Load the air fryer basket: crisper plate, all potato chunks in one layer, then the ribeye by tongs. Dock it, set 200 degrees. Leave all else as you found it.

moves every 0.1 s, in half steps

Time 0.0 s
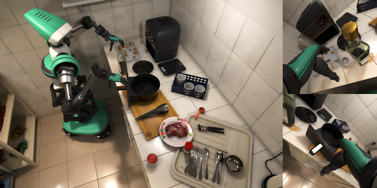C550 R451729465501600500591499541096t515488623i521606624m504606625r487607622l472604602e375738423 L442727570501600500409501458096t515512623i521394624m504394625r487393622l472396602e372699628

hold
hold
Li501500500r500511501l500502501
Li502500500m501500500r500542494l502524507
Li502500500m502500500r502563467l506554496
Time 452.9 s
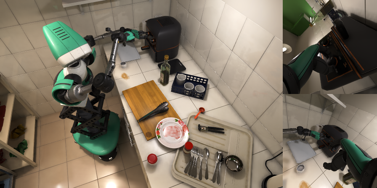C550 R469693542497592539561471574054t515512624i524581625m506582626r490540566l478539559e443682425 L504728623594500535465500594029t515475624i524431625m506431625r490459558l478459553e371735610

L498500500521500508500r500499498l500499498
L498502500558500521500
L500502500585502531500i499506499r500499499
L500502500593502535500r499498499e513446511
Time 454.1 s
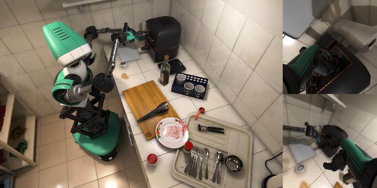C550 R469693542497592539561471574054t515512624i524581625m506582626r490540566l478539559e443682425 L504728623594500534509404473028t515476624i524432625m506433625r490457556l478458551e383715613

L498502504574498526500
L498502504537498513500
hold
hold
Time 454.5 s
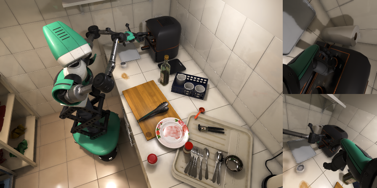C550 R469693542497592539561471574054t515512624i524581625m506582626r490540566l478539559e443682425 L504728623594500534520420443028t515476624i524432625m506433625r490457556l478458551e387714613

hold
Lt501491498i499503499m500503499
Lt500499500i500501500m500501500
Lt500501500i500499500m500499500
Lt500501500i500498500m500498500
Lt501501500i500497500m500497500
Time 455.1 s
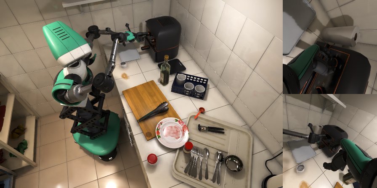C550 R469693542497592539561471574054t515512624i524581625m506582626r490540566l478539559e443682425 L504728623594500535521420443032t515479624i524431625m506431625r490457556l478458551e387714613

Lt501501500i500497500m500497500
Lt501507500i500491500m500491500r500502504l500501503
Lt501512500i500488500m500489500r500501503
Lt500510500m500491500r500502507l501502506
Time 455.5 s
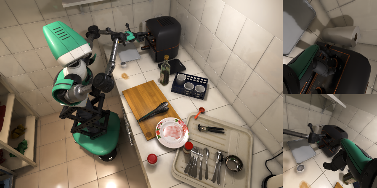C550 R469693542497592539561471574054t515512624i524581625m506582626r490540566l478539559e443682425 L504728623594500535521420443044t515483624i524424626m506425625r490458558l478459553e387714613

Lt500504500
Lt499499500m500498500r500500504l500500503
Lr500500502l500500502
Lr500500502
hold
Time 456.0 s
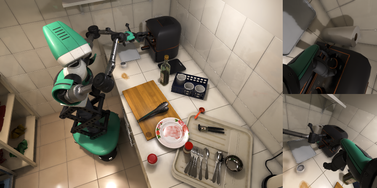C550 R469693542497592539561471574054t515512624i524581625m506582626r490540566l478539559e443682425 L504728623594500535521420444056t515489624i524417625m506418625r490459565l478461559e387714613

Ll501500501
Lr500500501
L492498497
L477498492
L461500487
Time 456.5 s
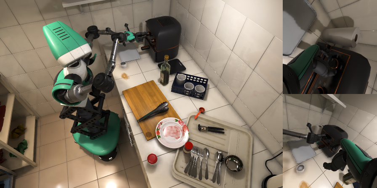C550 R469693542497592539561471574054t515512624i524581625m506582626r490540566l478539559e443682425 L501728622594500535521420444056t515489624i524417625m506418625r490459566l479461559e385715613

L448500482
L444498480
L444498480
L452498482
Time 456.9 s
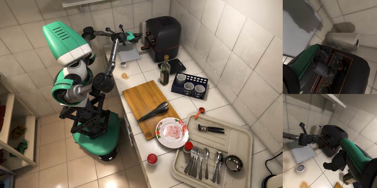C550 R469693542497592539561471574054t515512624i524581625m506582626r490540566l478539559e443682425 L489728618594500535521420444056t515489624i524417625m506418625r490459566l479461559e375717613

L463500485
L475500492
hold
hold
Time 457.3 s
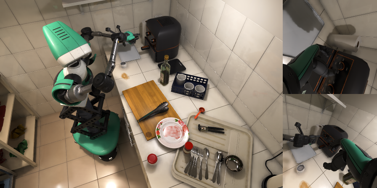C550 R469693542497592539561471574054t515512624i524581625m506582626r490540566l478539559e443682425 L485728617594500535521420444056t515489624i524417625m506418625r490459566l479461559e370718613

hold
hold
B500500501
B501496511
B504490528
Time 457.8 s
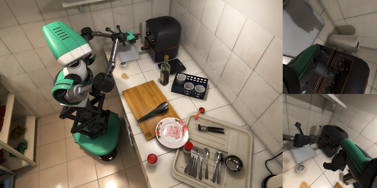C550 R469693543496592539560471575054t515512624i524581625m506582626r490540566l478539559e444682425 L484728618593500536521420444056t515489624i524417625m506418625r490459566l479461559e369718612

B506484545
B507480555
B508478558
B508481554
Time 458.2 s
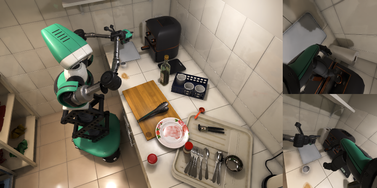C550 R462693549491592538548471583054t515512624i524581625m506582626r490540566l478539559e455682429 L466728625587500549530420448056t515489624i524417625m506418625r490459566l479461559e353718603

B505486541
B502492522
hold
hold
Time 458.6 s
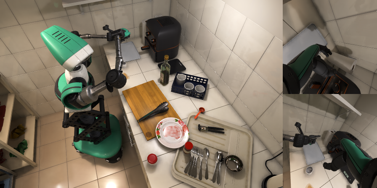C550 R458693552488592537542471586054t515512624i524581625m506582626r490540566l478539559e460682432 L456728629583500556534420450056t515489624i524417625m506418625r490459566l479461559e345718598

hold
hold
hold
Rt500499500i500502501
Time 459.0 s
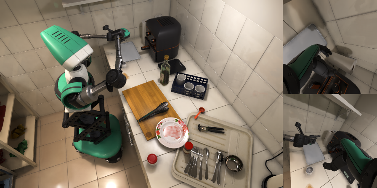C550 R458693552488592537542471586054t515512624i524581625m506582626r490540566l478539559e460682432 L456728629583500556534420450056t515489624i524417625m506418625r490459566l479461559e345718598

Rt500492501i500509502m500505501r500499508l501499503
Rt500484501i498515501m499514501r499502529l502496516
Rt500480499i498516499m499520500r495535552l498514541
Rt500484497i498514497m498518499r497565545l493549544
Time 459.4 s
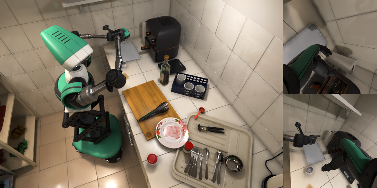C550 R458693552488592537542471586085t515496625i522597627m505595627r489545600l480537581e460682432 L456728629583500556534420450056t515489624i524417625m506418625r490459566l479461559e346718598

Rm499511499r499560522l491563524
Rr501528502l493548501
Rr501511498l500519495
Ri500501500l501508496
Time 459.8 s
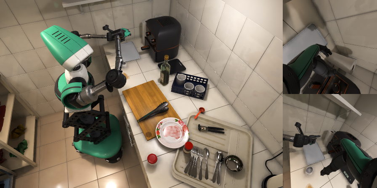C550 R458693552488592537542471586096t515488623i521605624m504606626r488602622l471600605e460682432 L456728629583500556534420450056t515489624i524417625m506418625r490459566l479461559e346718598

hold
hold
hold
R521498492498504498500t500508502i500497501m500498500r500498500l500498501
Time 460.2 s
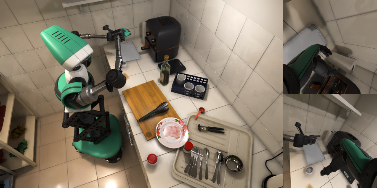C550 R458693552488592537542471586096t515488623i521606624m504606626r488607622l472604602e460682432 L456728629583500556534420450056t515489624i524417625m506418625r490459566l479461559e346718598

R545498484496508496500t500514501i500492501m500492499r500492500l500494503
R570498474496514496500t500516501i500489501m500489500r500488500l500492504
R588500467494516496500t500512500i500487500m500488500r500489500
R599498462492518495500t500511500i500488500m500488500r500489500l501495502e501498486
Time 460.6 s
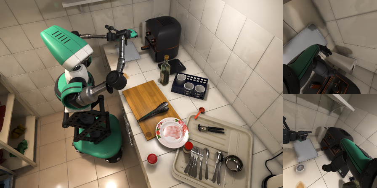C550 R475693547494594534549473583071t515506624i521591625m504593625r488593622l472596606e461682430 L456728629583500556533420450056t515489624i524417625m506418625r490459566l479461559e346718598

R603498460491520493500t500506500i500488500m500488500r500488500l501493503e499494488
R603498458491520493500t500505500i500495500m500494500r500490500l500488503e499496492
R603500456490520495500i500496500m500495500r500495500e500500498
R602500452490520497500t500504500m500499500r500498500l500495500
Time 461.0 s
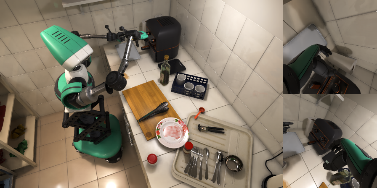C550 R497692537502596528560477576056t515512624i521583625m504583625r488583622l472584610e461682428 L456728629583500556534420450056t515489624i524417625m506418625r490459566l479461559e346718598

R600500452490520495500t501513499i500493500m500497500
R600502450490518495500t500502500i500498500m500499500
R598502448490518497500t500496500i500501500m500498500
R596502446488520497500m500499500e494494521
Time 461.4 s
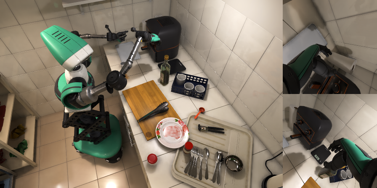C550 R519693526507598520570481569052t515514624i521580626m504582625r488582622l472584609e461683430 L456728629583500556534420450056t515489624i524417625m506418625r490459566l479461559e346718598

R594502444488520497500
R588500447490518497500
R580504451490516497500
R563502463492512497500
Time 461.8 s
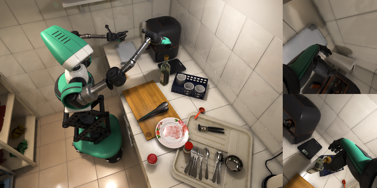C550 R537694515510599511578485561054t515512624i521581626m504581625r488582622l472584609e459683438 L456728629583500556534420450056t515489624i524417625m506418625r490459566l479461559e346718598

R544502472494508498500
R523500486
R506498496498502498500
hold
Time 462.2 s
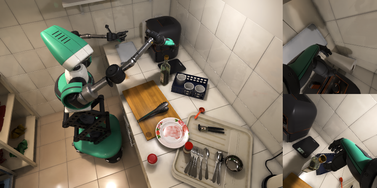C550 R541694512511599508579486559054t515512624i521581626m504581625r488582622l472584609e458684444 L456728629583500556534420450056t515489624i524417625m506418625r490459566l479461559e346718598

hold
hold
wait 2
R500500502
R500500504
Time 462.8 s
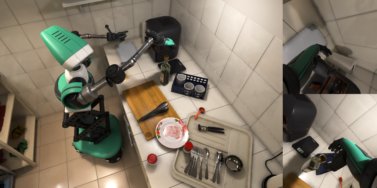C550 R541694512511599508579486559054t515512624i521581626m504581625r488582622l472584609e458684444 L456728629583500556534420450056t515489624i524417625m506418625r490459566l479461559e346718598

R500500504
hold
hold
hold
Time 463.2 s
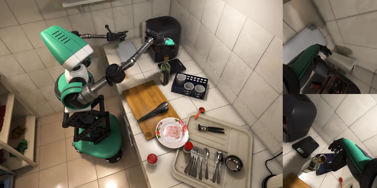C550 R541694513511599508579486559054t515512624i521581626m504581625r488582622l472584609e457684445 L456728629583500556534420450056t515489624i524417625m506418625r490459566l479461559e346718598

R502522500
R504546500
R506564498
R504568498
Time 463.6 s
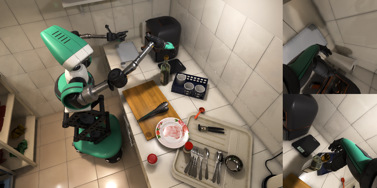C550 R542704513511599508579486559054t515512624i521581626m504581625r488582622l472584609e461687439 L456728629583500556534420450056t515489624i524417625m506418625r490459566l479461559e345718598

R500562498e515518461
R498546500
R498524500
R500508500
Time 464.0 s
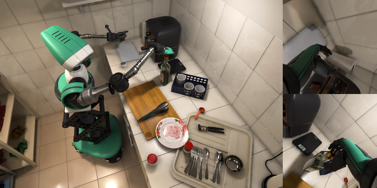C550 R542712513511599508579486559054t515512624i521581626m504581625r488582622l472584609e463690433 L456728629583500556533420450056t515489624i524417625m506418625r490459566l479461559e346718598

hold
R500500500
Rt500503500i500497500m500497500r500497500l500497500
Rt500509500i500492500m500491500r500492500l500491500
Rt500512500i500488500m500488500r500488500l500488500
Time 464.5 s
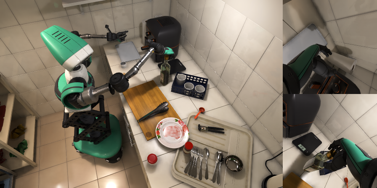C550 R542712513511599508579486559047t515515624i521578626m504578625r488579622l472580609e464690433 L456728629583500556534420450056t515489624i524417625m506418625r490459566l479461559e346718598

Rt500511500i500488500m500488500r500488500l500488500
Rt500510500i500487500m500488500r500487500l500488500
Ri500494500m500494500r500492500l500495500
Rt500496500i500494500m500494500r500494500l500495500
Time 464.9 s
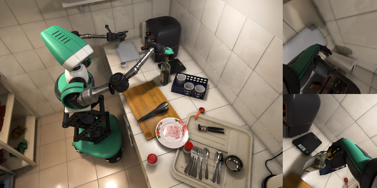C550 R542712513511599508579486559023t515526625i521564626m504563626r488563622l472566609e464690433 L456728629583500556534420450056t515489624i524417625m506418625r490459566l479461559e346718598

Rt500506498i500495498m500499499r500495500l500494500
Rt502520494i499490497m500496498
Rt503533488i499486494m500494496
Rt503533487i499483493m500493496
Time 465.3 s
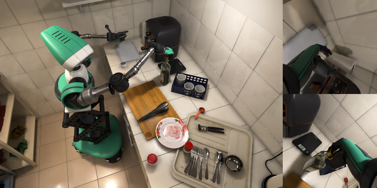C550 R542712513511599508579486559019t515528624i521564626m504562625r488558622l472560609e464690433 L456728629583500556534420450056t515489624i524417625m506418625r490459566l479461559e346718598

Ri499480493m500490496r500498500l500499500
Rt503530488i499479492
hold
hold
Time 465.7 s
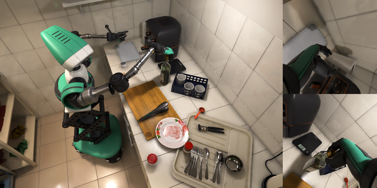C550 R542712513511599508579486559018t515530623i522564626m503562625r488557622l472559609e464690433 L456728629583500556534420450056t515489624i524417625m506418625r490459566l479461559e346718598

hold
hold
hold
Rt503523492i498483494m501492497
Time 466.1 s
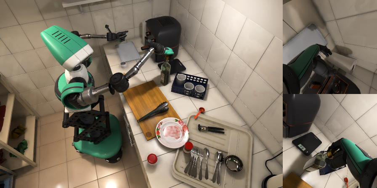C550 R542712513511599508579486559018t515530624i522564626m503562625r488556622l472559609e463690433 L456728629583500556534420450056t515489624i524417625m506418625r490459566l479461559e346718598

Rt503520493i498484495m501493497
hold
hold
hold
hold
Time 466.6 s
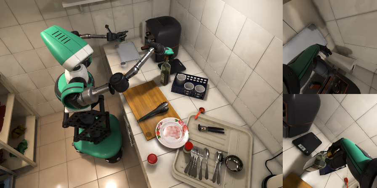C550 R542712513511599508579486559019t515529624i521563626m504562625r488556622l472559609e463690433 L456728629583500556534420450056t515489624i524417625m506418625r490459566l479461559e346718598

R500496500
R500484500
R500472500
R498458500t503525492i499483494m501492497
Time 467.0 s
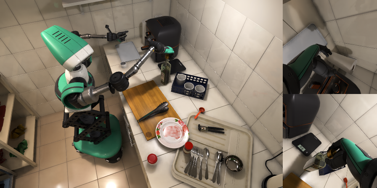C550 R543709513511599508579486559019t515529624i521563626m504562625r488556622l472559609e463690434 L457728629583500556534420450056t515489624i524417625m506418625r490459566l479461559e346718598

R496452498t503528490i499481493m501491496
R496454498t504531488i499480492m501490496
R498462498
R498478500
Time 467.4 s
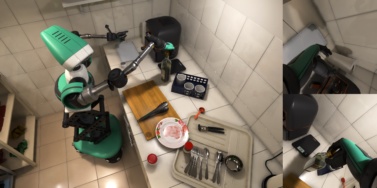C550 R542702513511599508579486559018t515529624i521563626m504562625r488556622l472559609e461687439 L456728629583500556534420450056t515489624i524417625m506418625r490459566l479461559e346718598

Rt503530488
Rt503529489
Rt503528489i499481493m500491496
hold
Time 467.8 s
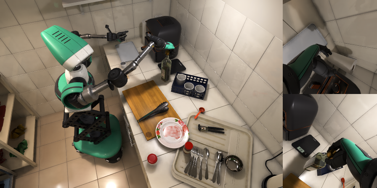C550 R542702513511599508579486559019t515529624i520563626m504561625r488556622l472559609e461687439 L456728629583500556534420450056t515489624i524417625m506418625r490459566l479461559e346718598

Rt503527490i500482494
R496494498
R496494496t503526490m501492496
Rt504525491i498483493
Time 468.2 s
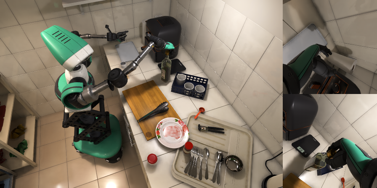C550 R542702512511599508579486559018t514529624i523563626m504561625r488556622l472559609e461687439 L456728629583500556534420450056t515489624i524417625m506418625r490459566l479461559e346718598

Rt504524492i498484494
Ri498484494m501492497
hold
R489494507
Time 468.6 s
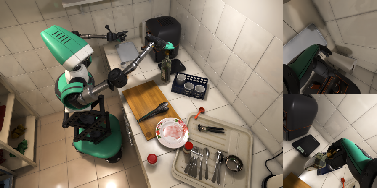C550 R542702512511599508579486559019t514528624i522563626m504561625r488556622l472559609e461687438 L456728629583500556534420450056t515489624i524417625m506418625r490459566l479461559e346718598

R471494516
R450494528
R435492539
R426492548e491478491
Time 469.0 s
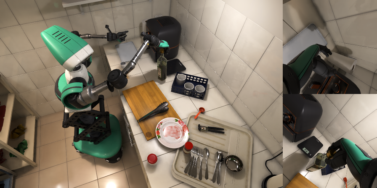C550 R533702518512599508579486559019t514528624i522563626m504561625r488556622l472559609e461685435 L456728629583500556534420450056t515489624i524417625m506418625r490459566l479461559e346718598

R424492548t504524492
R424492548
R423494544
R421494540
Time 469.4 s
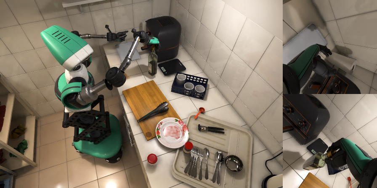C550 R516701530512599508579486559019t515528624i522563626m504561625r488556622l472559609e459681435 L456728629583500556534420450056t515489624i524417625m506418625r490459566l479461559e345718598

R419492537
R416494533e486478505
R414494529500498500500e484474503
R414496525e486478501
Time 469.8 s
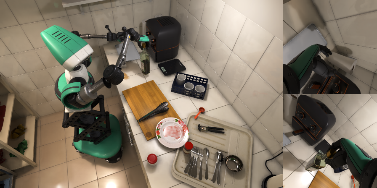C550 R498701537512599508579486560019t515528624i522563626m504561625r488556622l472559609e457677436 L456728629583500556534420450056t515489624i524417625m506418625r490459566l479461559e346718598

R413494521500498502500e486480503
R413496519500498502500e486482503
R413496517500496500500e484480505
R413496515e485480507
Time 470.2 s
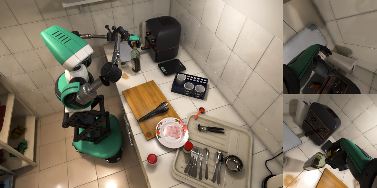C550 R480702541511599509578485561019t515528624i522563626m504561625r488556622l472559609e454673436 L456728629583500556534420450056t515489624i524417625m506418625r490459566l479461559e346718598

R411496515e483480511
R411496517500498502500e479480516
R411496517e478480520
R419502515498498500500e481486520
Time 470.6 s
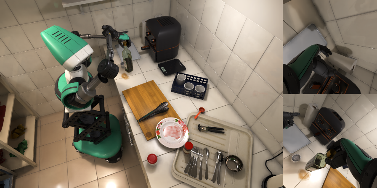C550 R461702544511599509577486562019t515528624i522563626m504561625r488556622l472559609e450669439 L456728629583500556534420450056t515489624i524417625m506418625r490459566l479461559e346718598

R427510514e483488519
R447524510500498500500e491496515
R474536504e499502508
R494538498
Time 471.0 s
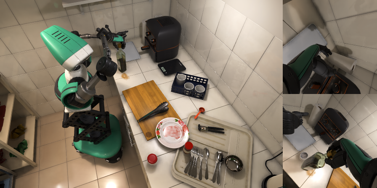C550 R452709546511599509576486563019t515528624i522563626m504561625r488556622l472559609e448668442 L456728629583500556534420450056t515489624i524417625m506418625r490459566l479461559e346718598

R500530498
R502516498
hold
hold
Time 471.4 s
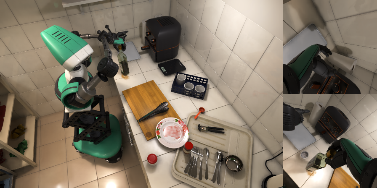C550 R452712546511599509576486563019t515528624i522563626m504561625r488556622l472559609e449669442 L456728629583500556534420450056t515489624i524417625m506418625r490459566l479461559e346718598

hold
hold
R498500498t502513497i499492498m500496499
R498500498t500499500i500499500m500499500
